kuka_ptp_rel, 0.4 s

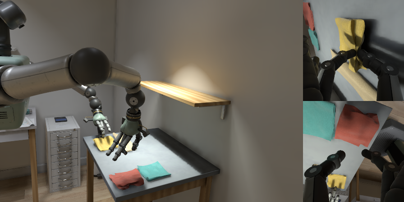R joints 114 46 -117 106 -70 18 -56, 523 -228 148, -1 14 -99, -90 -43 -5, 31, tips 0 -25 145, 23 103 129, 0 23 146, -23 98 133. L joints 85 65 -112 104 -32 26 48, 499 193 43, 6 -73 -68, -6 68 -73, 0, tips 0 16 144, 23 -86 142, 0 -2 146, -23 -78 145. Torso joints 701. Base. Camera 227 -1034 560, 42 88 -22, 91 -41 7

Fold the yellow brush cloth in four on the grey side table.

R: GRIP(30.4)
L: PTP_REL {A1 -0.81, A2 0.16, A3 -0.29, A4 -1.26, A5 0.57, A6 1.23, A7 -1.31}
L: GRIP(0.0)
